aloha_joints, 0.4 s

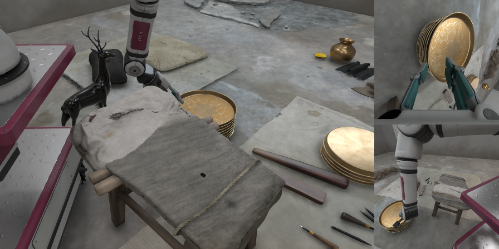R joints -44 86 20 94 40 -45 62, 706 462 191, 51 26 -82, 73 38 57, 39. Torso joints 33. Camera 720 -449 799, 4 78 -62, 100 -4 1
[-0.772, 1.505, 0.357, 1.638, 0.701, -0.781, 1.082, 0.33, 0.033]

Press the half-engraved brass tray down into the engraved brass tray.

[-0.781, 1.387, 0.375, 1.810, 0.690, -0.904, 1.152, 0.60, 0.037]
